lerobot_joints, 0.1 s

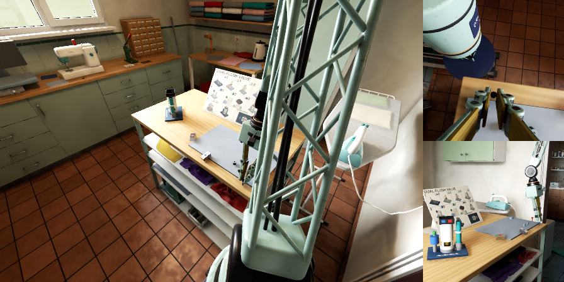R joints 60 21 144 15 29 -164, 249 -301 53, 0 24 -97, 100 0 0, 12. Torso joints 82. Camera 37 147 642, 52 -57 -64, -74 -67 0
{"j1.pos": 60.4, "j2.pos": 20.7, "j3.pos": 143.7, "j4.pos": 14.7, "j5.pos": 28.7, "j6.pos": -163.8, "grip.pos": 7, "t1.pos": 81.7}

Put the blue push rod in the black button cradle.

{"j1.pos": 60.4, "j2.pos": 19.9, "j3.pos": 143.5, "j4.pos": 14.3, "j5.pos": 29.6, "j6.pos": -163.4, "grip.pos": 0, "t1.pos": 81.7}
